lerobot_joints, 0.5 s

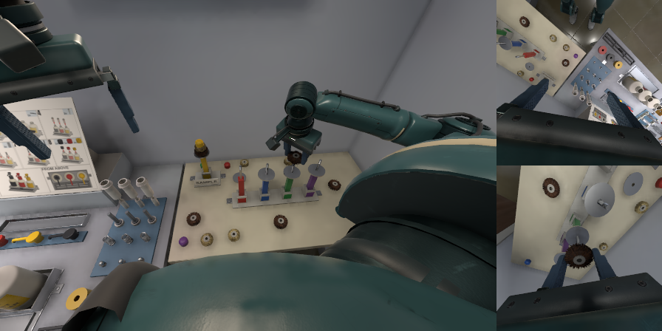R joints 35 72 -36 124 65 -104 114, 368 -380 227, 7 -24 -97, 96 29 0, 48. L joints 118 22 -91 94 -63 98 -107, 414 49 448, 0 0 -100, 0 100 0, 110. Torso joints 494. Base. Head -31 47. Camera 97 -41 621, 58 -35 -73, -52 -85 0
{"right_j1.pos": 34.9, "right_j2.pos": 72.3, "right_j3.pos": -36.4, "right_j4.pos": 123.9, "right_j5.pos": 64.7, "right_j6.pos": -104.1, "right_j7.pos": 114.3, "right_grip.pos": 44, "left_j1.pos": 118.2, "left_j2.pos": 22.1, "left_j3.pos": -91.3, "left_j4.pos": 93.6, "left_j5.pos": -63.2, "left_j6.pos": 97.5, "left_j7.pos": -107.1, "left_grip.pos": 100, "t1.pos": 493.9, "forward.pos": 0.0, "left.pos": 0.0, "turn_left.pos": 0.0, "pan.pos": -31.4, "tilt.pos": 47.1}

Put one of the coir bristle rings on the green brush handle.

{"right_j1.pos": 33.5, "right_j2.pos": 72.3, "right_j3.pos": -37.0, "right_j4.pos": 123.5, "right_j5.pos": 63.4, "right_j6.pos": -102.5, "right_j7.pos": 114.3, "right_grip.pos": 33, "left_j1.pos": 118.2, "left_j2.pos": 22.1, "left_j3.pos": -91.3, "left_j4.pos": 93.6, "left_j5.pos": -63.2, "left_j6.pos": 97.5, "left_j7.pos": -107.1, "left_grip.pos": 100, "t1.pos": 493.9, "forward.pos": -0.2, "left.pos": 0.0, "turn_left.pos": 0.0, "pan.pos": -31.3, "tilt.pos": 47.1}
